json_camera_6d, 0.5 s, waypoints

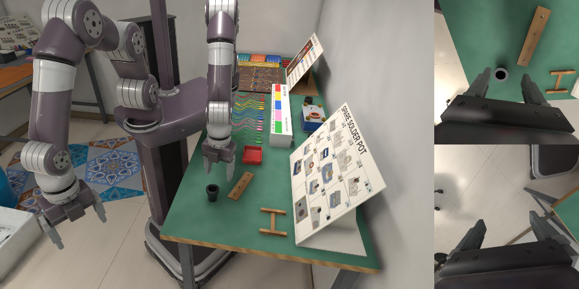R -331 205 643, 0 81 59, 70 -42 58, 94. L 6 92 860, 0 81 59, 91 24 -34, 66. Base. Camera 1482, 0 -81 -58
{"right": {"position": [-0.331, 0.205, 0.643], "rotation": [-0.712, -0.413, 0.568, 0.702, -0.415, 0.579], "gripper": 0.094}, "left": {"position": [0.006, 0.092, 0.860], "rotation": [0.415, -0.537, 0.734, 0.910, 0.241, -0.338], "gripper": 0.066}, "base": [0.000, 0.000, 0.000]}

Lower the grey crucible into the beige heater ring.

{"right": {"position": [-0.331, 0.205, 0.643], "rotation": [-0.712, -0.413, 0.568, 0.702, -0.416, 0.578], "gripper": 0.094}, "left": {"position": [-0.016, 0.121, 0.858], "rotation": [0.415, -0.529, 0.740, 0.910, 0.245, -0.334], "gripper": 0.066}, "base": [0.000, 0.000, 0.000]}
